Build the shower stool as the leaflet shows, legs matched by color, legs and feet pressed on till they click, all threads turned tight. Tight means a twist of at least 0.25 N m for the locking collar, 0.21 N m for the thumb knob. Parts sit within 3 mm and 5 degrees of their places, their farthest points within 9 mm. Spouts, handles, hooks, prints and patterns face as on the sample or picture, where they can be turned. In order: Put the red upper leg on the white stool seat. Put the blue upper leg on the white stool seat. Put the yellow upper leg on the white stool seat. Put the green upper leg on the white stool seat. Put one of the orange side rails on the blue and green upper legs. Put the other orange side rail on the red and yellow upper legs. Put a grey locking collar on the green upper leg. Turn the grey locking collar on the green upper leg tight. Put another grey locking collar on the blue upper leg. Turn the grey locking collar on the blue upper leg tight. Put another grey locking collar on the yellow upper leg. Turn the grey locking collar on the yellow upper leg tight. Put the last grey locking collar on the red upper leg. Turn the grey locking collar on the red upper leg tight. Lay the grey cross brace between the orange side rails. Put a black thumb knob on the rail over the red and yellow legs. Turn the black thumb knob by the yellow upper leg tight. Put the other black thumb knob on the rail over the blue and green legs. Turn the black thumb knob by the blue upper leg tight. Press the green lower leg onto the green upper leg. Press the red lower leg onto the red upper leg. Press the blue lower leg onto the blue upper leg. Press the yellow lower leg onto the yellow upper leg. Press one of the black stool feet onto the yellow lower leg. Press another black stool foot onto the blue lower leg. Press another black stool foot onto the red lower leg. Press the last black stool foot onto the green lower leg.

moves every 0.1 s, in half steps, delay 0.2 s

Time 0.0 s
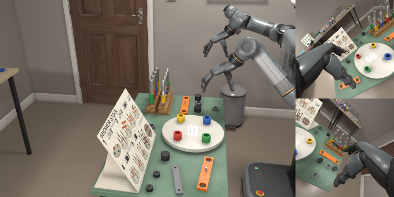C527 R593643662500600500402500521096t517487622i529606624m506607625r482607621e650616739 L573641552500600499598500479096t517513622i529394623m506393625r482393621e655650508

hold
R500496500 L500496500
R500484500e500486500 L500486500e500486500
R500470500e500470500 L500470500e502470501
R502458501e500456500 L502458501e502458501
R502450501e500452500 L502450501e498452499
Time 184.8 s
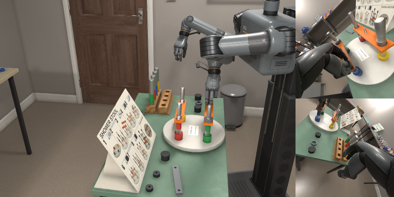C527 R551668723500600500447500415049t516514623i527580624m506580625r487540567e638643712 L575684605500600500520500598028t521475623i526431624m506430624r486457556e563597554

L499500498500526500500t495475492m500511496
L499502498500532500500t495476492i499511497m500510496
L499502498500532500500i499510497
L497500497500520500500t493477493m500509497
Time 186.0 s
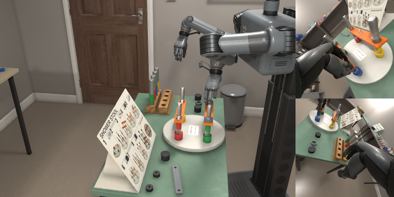C527 R551668723500600500447500415050t516514623i527580624m506580625r487540567e638643712 L575684605500600500534500594029t521475623i526431624m506430624r486457556e563595554

Lt499501500i500498500m500498500
L500498500t499501500i500498500m500498500
L500496500t499502500i500497500m500497500
R505498491500498500500 L501486498t497508500i501492500m500493500r500501503e499484502
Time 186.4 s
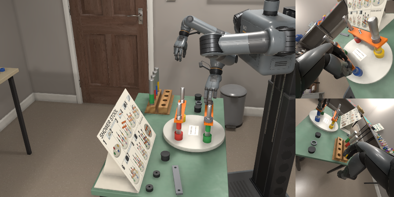C527 R550668722500600500447500415055t516511623i527583624m506582625r487540567e638643712 L575684605500600500534500594033t522478624i526429625m506428625r486457556e563595554

R511496476500496500500e505504497 L501468498t496510499i501493500r500502506e499460504
R519502460500488500500e518504489 L500442500t497506500r500503507e501440502
R522518448500478500500e522500490 L500416500r500501506e506412502
R523532444500470500500e529484502 L499408491500498500500t499499500r500500504e511412485
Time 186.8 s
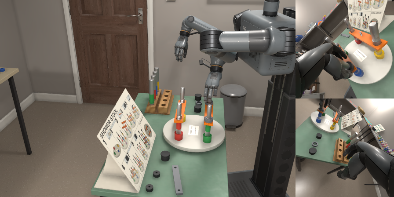C527 R552667719500600500449500414055t516511623i527583624m506582625r487540567e640644711 L575679605500600500535500594048t518486623i526421625m506421625r487459561e563590554

R525538447500466500500e524482509 L496416474500496500500
R524538449500464500500e514492502 L489440455498488499500r500500502
R522538448500464500500 L481470438499474498500
R520538448500462500500 L480490435500466500500
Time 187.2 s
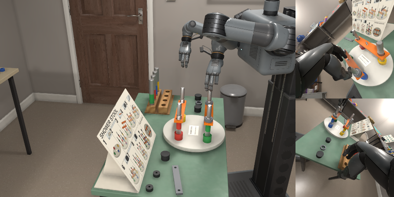C527 R558674708500600500470500405055t516511623i527583624m506582625r487540567e645641711 L574660601499600500533500594049t517486623i527421625m506421625r487459566e564574550

R520540450498464499500 L484500443500462500500
R521540452498464499500 L489500455500462500500
R523540453500464500500 L488498463498462499500
R523540453500464500500 L490498464498462499500
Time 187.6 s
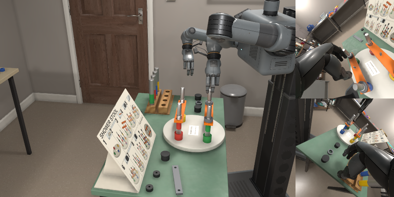C527 R562683696500600500497500400055t516511623i527583624m506582625r487540567e646642710 L571658588500600501508499600049t517486623i527421625m506421625r487460567e566571536

R521540452500464500500 L490498464500462500500
R521540452500464500500 L489500461500462500500e513494464
R521540452500464500500 L488500463500462500500
R520542454500464500500 L490498464500462500500
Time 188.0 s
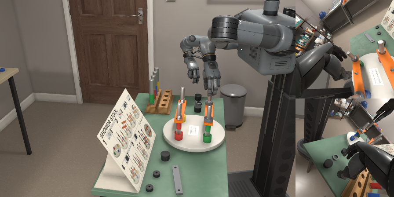C527 R567692686500600500525500403055t516511623i527583624m506582625r487540567e645642710 L568658580500600500479500598049t517486623i527421625m506421625r487460567e568571528

R520544456500464500500 L490498464500462500500
R520546454501466498500 L490500464500462500500
R518550455500468500500 L490500464498462499500
R516550461500474500500 L491500462498462499500
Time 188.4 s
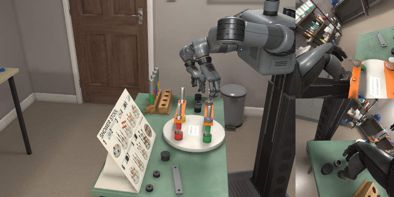C527 R572701676500600500550500413055t516511623i527583624m506582625r487540567e642643711 L566657572500600501452499588049t517486623i527421625m506421625r487460567e572571520

R513544472500486500500 L490498464500462500500e521494467
R508532486500494500500 L490498464500462500500
R504514495 L490498464500462500500
R501504498 L490500464500462500500
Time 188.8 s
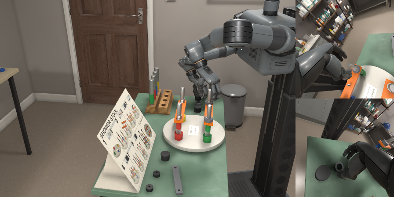C527 R575712669500600500563500422055t516511623i527583624m506582625r487540567e638645710 L564657564500600500429500570049t517486623i527421625m506421625r487460567e576571512

L490500464500464500500
L491500462500464500500
L491500462500462500500
L490498464500462500500e527496473
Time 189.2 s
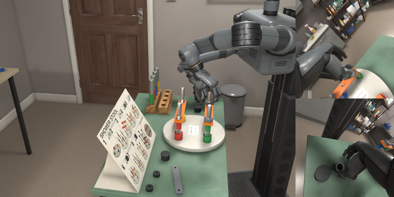C527 R575713668500600500563500423055t516511623i527583624m506582625r487540567e638645709 L562657556500600500412500547049t517486623i527421625m506421625r487460567e581571504

L490498465500462500500e527502473
L490498465500462500500e528508471
L490500464498462499500
L489500461498464499500
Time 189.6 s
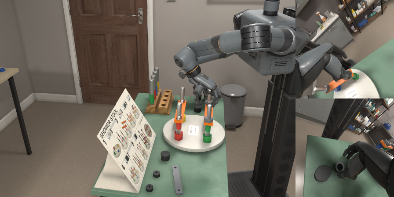C527 R575713668500600500563500423055t516511623i527583624m506582625r487540567e638646709 L560657548500600501402500520049t517486623i527421625m506421625r487460567e587571498

L491500462500464500500
L490498464499462502500
L490498464500462500500
L490500464500462500500
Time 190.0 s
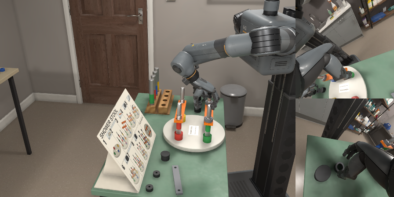C527 R575713668500600500563500423055t516511623i527583624m506582625r487540567e638645709 L558657539500600500400500492049t517486623i527421625m506421625r487460567e593572492

L490500464500462500500e526498485
L490498464500464500500e527494485
L490498464500462500500e527496485
L490500464500462500500
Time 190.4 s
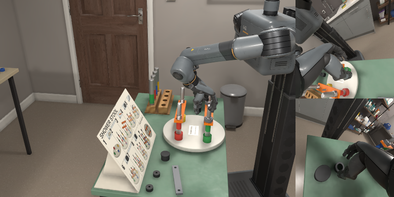C527 R575713668500600500563500423055t516511623i527583624m506582625r487540567e638646709 L555657531500600500407500463049t517486623i527421625m506421625r487460567e599572488

L490500464500462500500
L489500461500464500500
L488500463499464502500
L490498464499462502500
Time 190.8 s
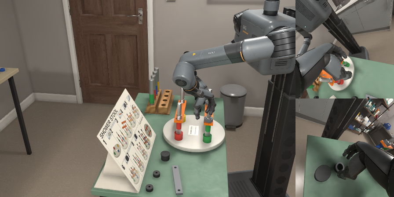C527 R575713668500600500563500423055t516511623i527583624m506582625r487540567e638645709 L553657523500600500421500438049t517486623i527421625m506421625r487460567e605572485

L490498464500462500500
L490500464500462500500
L490502464500462500500
L490502464500462500500
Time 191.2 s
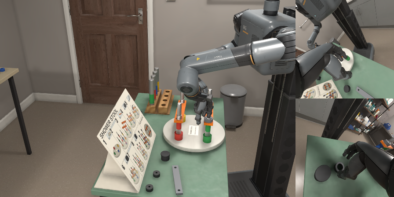C527 R575713668500600500563500423055t516511623i527583624m506582625r487540567e638645709 L551656515500600500442500419049t517486623i527421625m506421625r487460567e611573482

L491504462500462500500e520496496
L491504462500464500500e522494496
L490504464500464500500e520498496
L490506464500462500500
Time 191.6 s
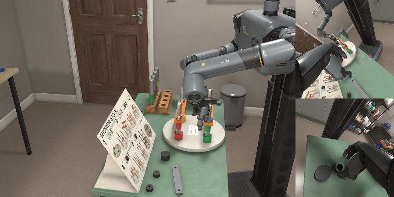C527 R575713668500600500563500423055t516511623i527583624m506582625r487540567e638646709 L549657507500600500468500405049t517486623i527421625m506421625r487460567e616573481

L489508459499462502500
L487514452499464502500
L487526448500466500500
L487534452500472500500
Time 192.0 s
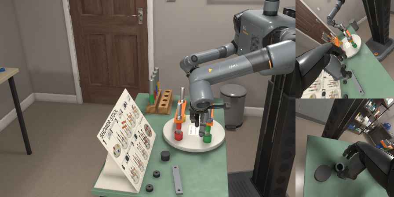C527 R575713668500600500563500423055t516511623i527583624m506582625r487540567e638646709 L546659498499600500496500400049t517486623i527421625m506421625r487460567e620573480

L491538468500484500500
L495532484499492502500
L497516495
hold
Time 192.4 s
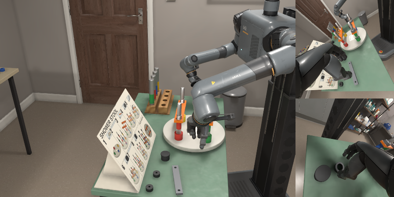C527 R575713668500600500563500423055t516511623i527583624m506582625r487540567e638646709 L544666490500600500513500401049t517486623i527421625m506421625r487460567e619576479

hold
hold
Re495490509
R498500499e481466534
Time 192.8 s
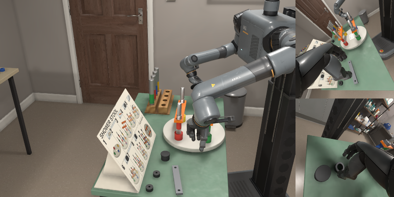C527 R575713668500600500563500423055t516511623i527583624m506582625r487540567e638646709 L544667489499600500514500401049t517486623i527421625m506421625r487460567e618577479

Re467444555
Re458434556
R500498500e456432549 L500500500
Re452432542
